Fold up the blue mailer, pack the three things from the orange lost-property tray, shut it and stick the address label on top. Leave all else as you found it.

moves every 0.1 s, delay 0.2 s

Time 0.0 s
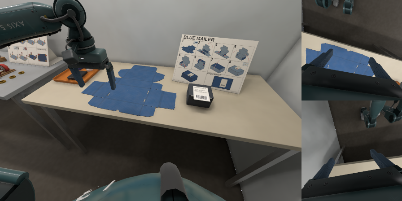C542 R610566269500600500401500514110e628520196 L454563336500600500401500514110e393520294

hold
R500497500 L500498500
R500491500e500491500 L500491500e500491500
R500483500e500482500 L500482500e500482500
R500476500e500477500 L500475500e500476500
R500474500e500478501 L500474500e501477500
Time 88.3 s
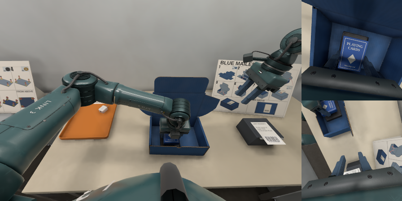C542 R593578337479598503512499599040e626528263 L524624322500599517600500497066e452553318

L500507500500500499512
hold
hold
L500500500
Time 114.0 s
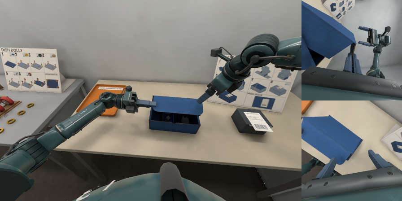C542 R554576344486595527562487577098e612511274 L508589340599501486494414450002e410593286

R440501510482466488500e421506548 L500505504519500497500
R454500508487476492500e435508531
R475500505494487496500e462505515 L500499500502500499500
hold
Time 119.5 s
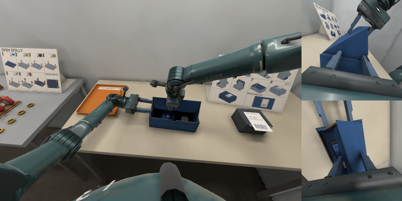C542 R528601356507589544513455588054e579515296 L503609360599505484484501401061e430593297

R500511497507500498500e501509503
R500511497507500498505e501510503
R500512496507501499500
R500512496506501499500
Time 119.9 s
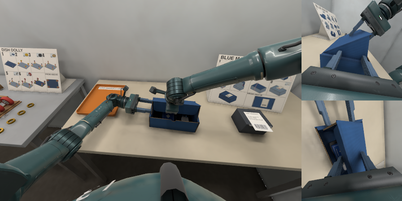C542 R527605354509583555512445582054e579518297 L503610360599505484484501401061e431593297

R500509498503500500500
hold
hold
R501501499492501500500
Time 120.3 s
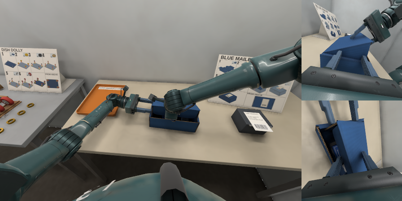C542 R527608353509578561512438578060e579520298 L503609359599505484484501401061e430593297

R500500498485501501503
R500499497478501503500
R500499497473500504509
R499502492470500505500
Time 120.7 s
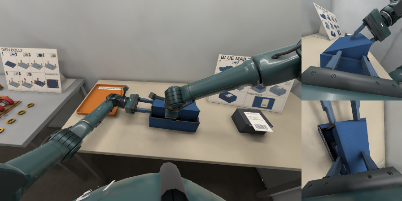C542 R527607352509586550513449585064e580519298 L503609359599505484484501401061e430593297

R498503488471500505494
R498508487475500504500
R498510488480499503500
R498513491481499503500
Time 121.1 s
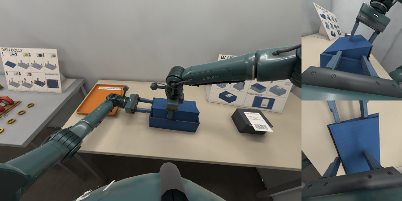C542 R527607348502599513516487598069e580526299 L503609359599505484484501401061e430593297

R498514494481500503500
R498511496486500502500
hold
R499503498
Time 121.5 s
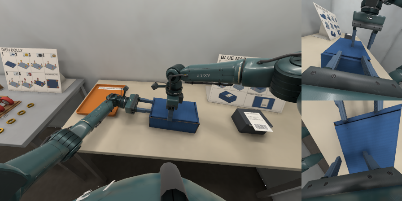C542 R526612346498599488515512598067e577534301 L503609359599505484484501401061e430593297

hold
R499501498 L499507499
R499489496 L498499500499501503500
R499474493 L495488501499502502480
R499459492 L483477503
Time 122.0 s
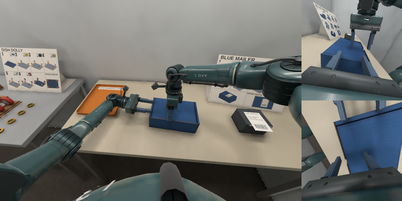C542 R526612345498599486515514598066e577533301 L503609359599506484484501401061e430593297

R500457489500500500492 L473473505500500502470
R504472487499503502500 L478479506501500509500
R511491486498507505488 L492485506503500518482
R524503484498514510500e543499483 L501491507506501533500
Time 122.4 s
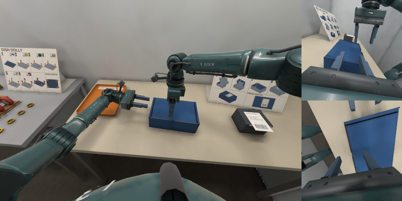C542 R526596341497599486515515598061e582524298 L495601361598509483483500401036e423589298

R533504482497518514497 L500494509508501543494
R535504483497519514500 L498496509508500541500
R532504486497517513500 L497498508506499535500
R529503489497516511500 L496499507505500531500
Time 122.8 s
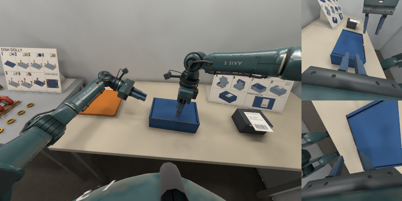C542 R536596334479597485532521592051e602526289 L495597364582556485482500402016e418574306

R531503489497517512495 L496498506505501531494
R545504486496524518500 L496498507506501537500
R561504483495532524496 L495496509508500543500
R573505481494538528500e549527415 L494494508508500538500
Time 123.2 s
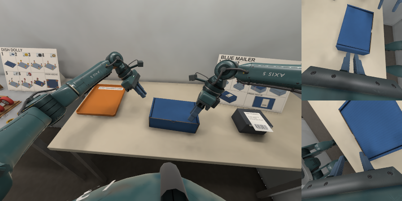C542 R548598330462592488547530583046e615530279 L493597366553584490483499401010e422565311

R579505481494541530496e536522412 L495494506505500527500
R582504482494542531500 L496498503502500515500
R585504484493542531496 L499500501
R586504485493541530500
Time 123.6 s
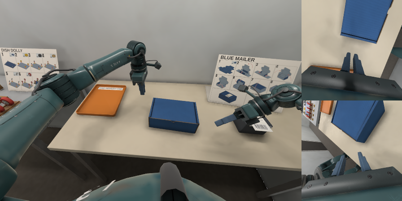C542 R580600321426565517565562543038e636542237 L491595370502600499484500401010e438551318

R583504486494539528496
R578504487495536526500
R572504489495533525496
R563503491496529521500 L500500500
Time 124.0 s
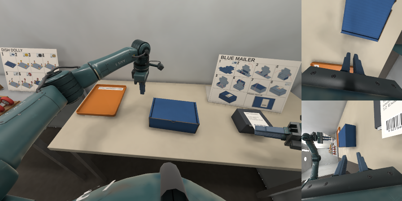C542 R612602315424539552549587507030e637544222 L491595370499600500483499401010e439551318

R552503492497524517500
R537502495498517513500
R524502497498511509500
R512501499499506504500
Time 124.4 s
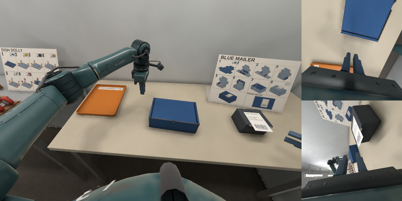C542 R641603309445521581516598486026e637544218 L491595369500600499483499401010e439551318

R504500500500502501500
R500500500
hold
hold
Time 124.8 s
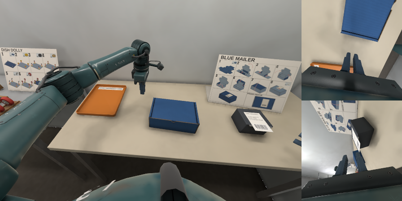C542 R645604309450519585510598484026e637544218 L491595369500600499483499401010e439551318

hold
R499500501
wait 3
R497510507
R495521515
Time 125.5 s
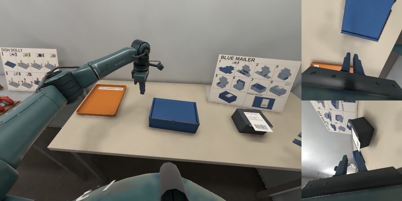C542 R645604309450519585510598484026e637544218 L491595369500600499483499401010e439551318

R492528522499500501500
R490527525499501501496e498512531
R488517525
R488506523
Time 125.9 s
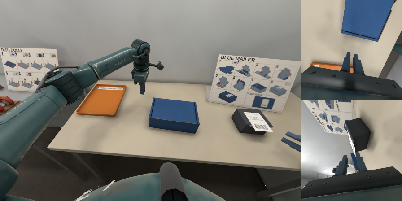C542 R642614317450519585509598483025e636549229 L491595369500600499483499401010e439551318

R489502518
R491501514
R495500508
hold
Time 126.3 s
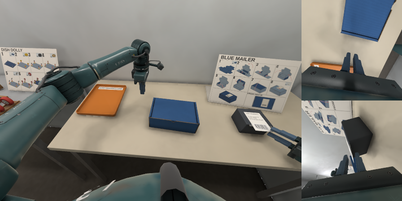C542 R637615325450519585509598484022e636551234 L491594369500600499483499401010e439551318

hold
R501500500500500499478
hold
R500500500500500500500
hold
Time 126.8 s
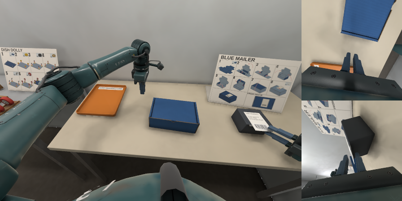C542 R637615326450519585510598483017e636551234 L491594369500600499483499401010e439551318

hold
hold
hold
hold
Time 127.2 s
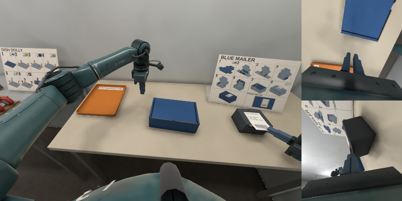C542 R637614326450518585509598484000e636551234 L491594369500600499483499401010e439551318

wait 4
R500494499
R500484499
R500472499
R500466499
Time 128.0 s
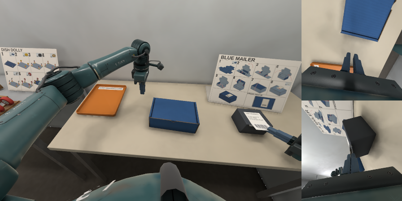C542 R637613326450519585509598484000e636549232 L491595369500600499483499401010e438551318

R500464500
R498466501
R491478501
R481491503
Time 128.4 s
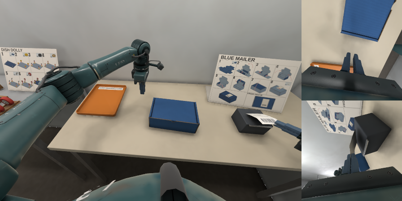C542 R637599326451519585509598483000e637544223 L491594369500600499483499401010e439551318

R466498506
R451499510
R436499512500501500500
R429499513
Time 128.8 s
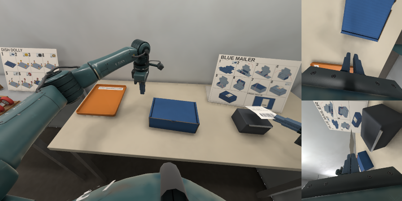C542 R626595328451519585509598483000e637543220 L491594369500600499483499401010e439551318

R433500511500501500500
R441500510
R446500509500501500500
R449499509
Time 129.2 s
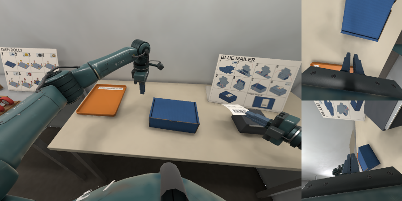C542 R599595333452519586509598483000e637545224 L491594369500600499483499401010e439551318

R452500509e498509525
R454500508e497508527
R454499508500501500500e495508531
R447500510e492505542
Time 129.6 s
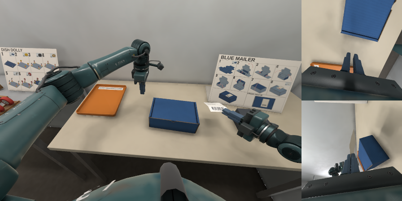C542 R578595337453519586508598483000e636548234 L491594369500600499483499401010e439551318

R438500512
R437501512499501499500
R441502511499502499500
R454501509
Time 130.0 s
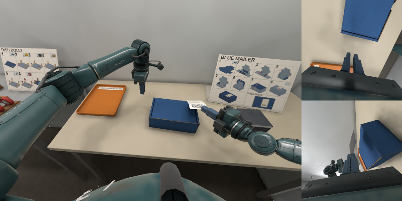C542 R553594342453518586508598484000e631551255 L491595369500600499483499401010e439551318

R469501506
R484500503
R493500501
hold
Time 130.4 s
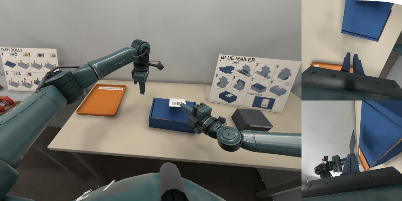C542 R536595345455519587509598483000e623552269 L491595369500600499483499401010e439551318

hold
R501500500
hold
hold
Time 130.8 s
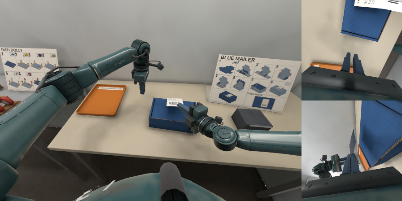C542 R535595345455519587509598483000e622553269 L491595369500600499483499401010e439551318

R501500500
hold
hold
R500501500 L503501500500500500503
R500507501 L517503498
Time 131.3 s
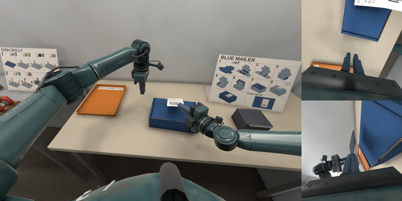C542 R536595345455519587509598483000e623553269 L491595369500600499483499401010e439551318

R501514503 L536505496
R501521504500501500500 L559508494501501500500
R502524503 L573510493
R501522501 L571513493
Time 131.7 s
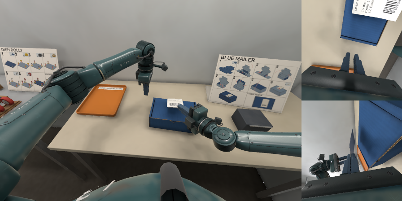C542 R536598346455519587509598483000e622556269 L501596368500600499483499401013e450551318

R501518501 L559514494501500500500
R500514500 L540516496
R500511500 L524517497
R499506500 L512519498
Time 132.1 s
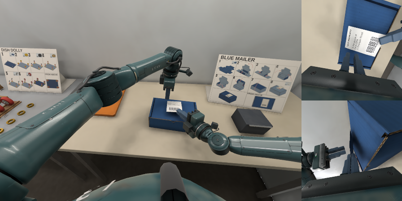C542 R536607347456519588509598483000e620561270 L528602366500600500482500402013e478549312

L508518499
L504517500
L502515500
L500513500
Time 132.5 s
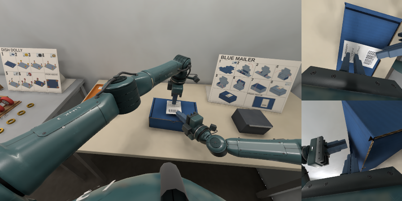C542 R536609347456519588509598483000e619562270 L533609365500600500483500402013e484550308

L500509500
L500509500
hold
hold
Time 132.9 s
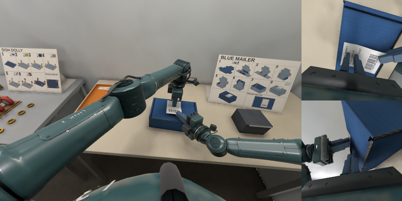C542 R536610347456519588509598483000e619562270 L534613365500600500483500402013e488551306

R500498500500500500510
hold
R500499500
R501500499
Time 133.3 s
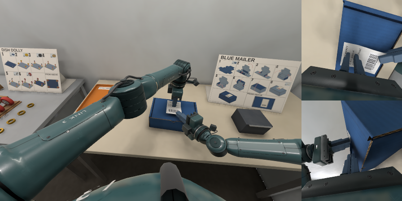C542 R536609347456519588509598483008e619561270 L534613365500600500482500402013e488551306

R503500495
R505500491 L500506501500500500500
R508501486 L500501500
R511501482500500500510 L500496498
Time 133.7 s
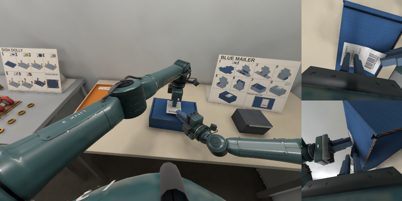C542 R537609346456519588509598483010e621561269 L534613365500600501482501402013e488551307

R512495478 L499494491
R512489477 L497494482
R511486477 L495496477
R512484475 L496500480
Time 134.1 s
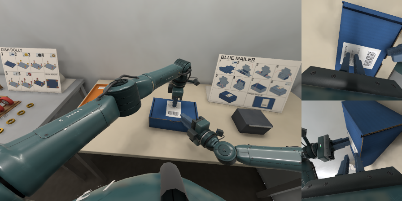C542 R541607337456519588509598483020e626559261 L534611362500600501482501402013e477553311

R514480472 L498506489
R512481476 L499511496
R507489487 L500511499
L500508501
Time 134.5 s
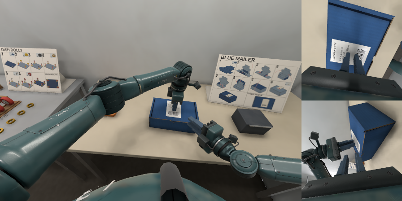C542 R546600326456520588509598483020e632554249 L532612356500600501482501402013e471557313

hold
L500505500e501506498
L499499500
L498494492
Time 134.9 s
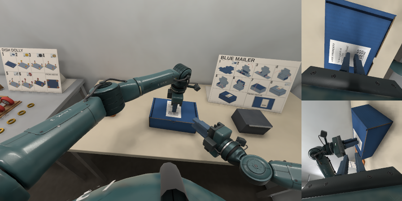C542 R547598325456519588509598483020e633553248 L532613356500600501482501402013e471558314

L496492477
L495497471
L496506481
L499510494
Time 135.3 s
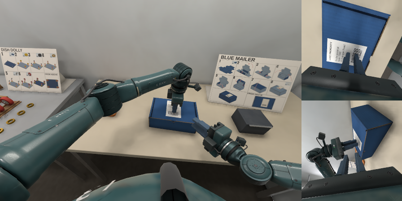C542 R547598324456519588509598483020e632553248 L531611351500600501482501402013e467559314

L500510499
L500507500
L500508500
hold
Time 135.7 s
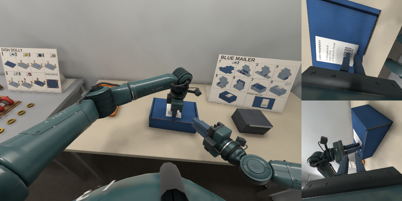C542 R547598325456519588509598483020e633553248 L531613347500600501483501402013e463561315

R500501501
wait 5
R501501501
hold
hold
R500501501
hold
R502500501500500500520 L500501500
R506497500 L500487500
R512494498500500500528 L494472501499500500531
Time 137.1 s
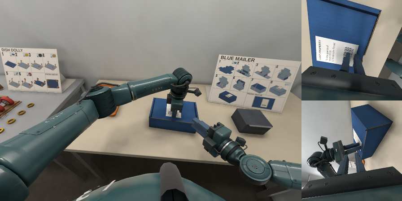C542 R547599325456519588509598483020e633553248 L531613347500600501483501402013e463561315

R518490496 L480461504
R522488496500500500520 L462460507500500500540
R524487497 L445461511500500500535
R522489497 L441466511e447480505
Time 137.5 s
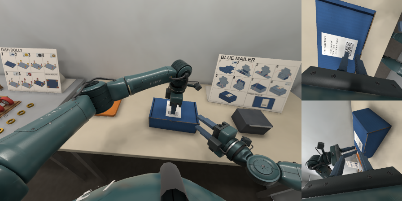C542 R553596323456520588509598483053e635550239 L525601348500600501483501402029e455555317

R516492497 L450474509e457480502
R510495498 L466484506e471483500
R505498499 L484493503
hold
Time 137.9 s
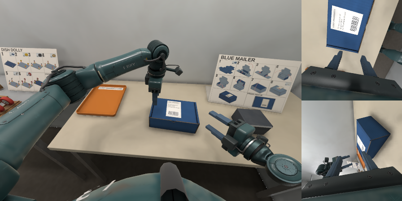C542 R561592322456520588509598482060e637547229 L503589351500600501483501402060e437548318

hold
hold
hold
hold
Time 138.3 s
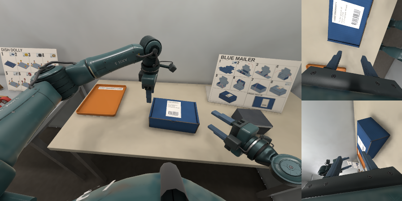C542 R562591322456520588509598482060e637546229 L501587352500600501482501402060e436547318

R499500500
hold
hold
hold
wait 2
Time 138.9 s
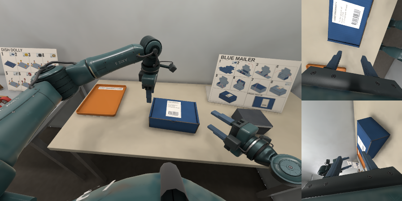C542 R562591322456520588509598482060e637546229 L501587352500600501483501402060e436547318

hold
hold
hold
hold
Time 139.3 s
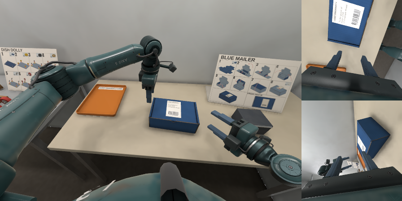C542 R562591322456520588509598482060e637546229 L501587352500600501482501402060e436547318

hold
hold
hold
hold
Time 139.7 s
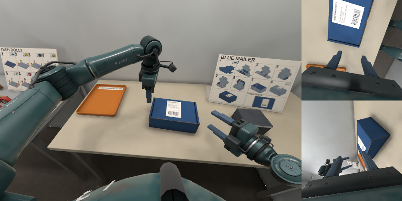C542 R562591322456520588509598482060e637546229 L501587352500600501482501402060e436547318

done
